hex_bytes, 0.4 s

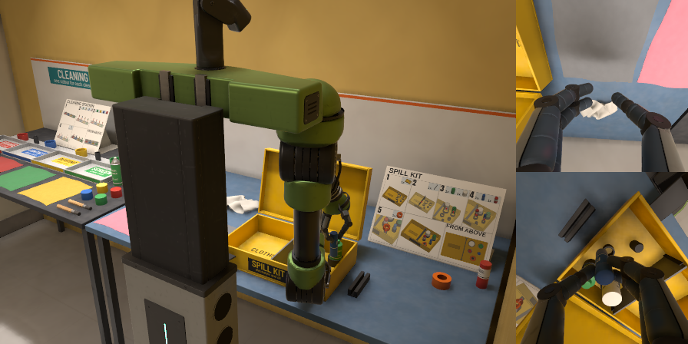R 242 750 1293, 1 100 -1, -96 0 -29, 15, tips 0 -16 145, 12 15 147, -12 17 147. L -235 694 1628, 9 98 15, -84 0 54, 26, tips 0 22 146, 12 -21 147, -12 -21 147. Base. Camera 1736, 0 38 93, 100 1 0

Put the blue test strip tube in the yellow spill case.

7A884D9B580B7F27E7FE78008008008008008008008008007FF804802800800800CA0800800800800800800800800800800800800
